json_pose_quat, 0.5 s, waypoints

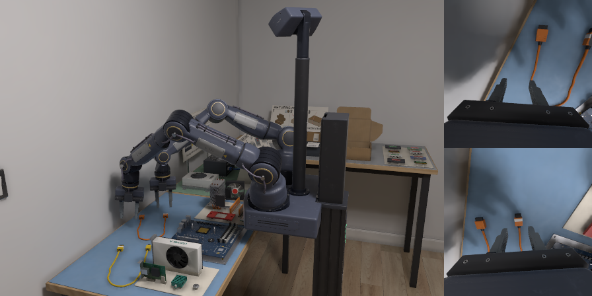R 543 89 60, -2 3 -100, -91 -42 0, 44. L 630 237 61, 11 5 -99, -90 -41 -12, 48. Base. Camera -243 1498 748, 33 -91 -26, -94 -34 -2
{"right": {"position": [0.543, 0.089, 0.060], "rotation": [0.010, -0.843, 0.538, 0.017], "gripper": 0.044}, "left": {"position": [0.630, 0.237, 0.061], "rotation": [0.050, -0.840, 0.539, -0.032], "gripper": 0.048}, "base": [0.000, 0.000, 0.000]}

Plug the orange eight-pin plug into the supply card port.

{"right": {"position": [0.543, 0.087, 0.010], "rotation": [0.009, -0.841, 0.541, 0.013], "gripper": 0.039}}
